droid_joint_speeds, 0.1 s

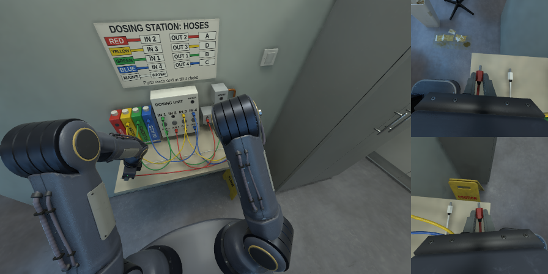R joints -37 47 -59 109 -19 28 88, 453 -365 82, 9 -49 -87, -98 -17 0, 16. L joints -29 41 -29 106 -43 50 126, 453 274 83, 1 50 -87, 100 -3 0, 16. Torso joints 493. Base. Camera 51 -20 707, 66 -17 -73, -25 -97 0

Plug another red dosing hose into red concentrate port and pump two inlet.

[-0.55, -0.77, -0.14, 0.15, -0.61, 0.34, -0.31, 1.00, -0.12, -0.49, 0.27, -0.14, 0.01, 0.72, -0.14, 1.00, -0.004, 0.000, 0.000, 0.00]
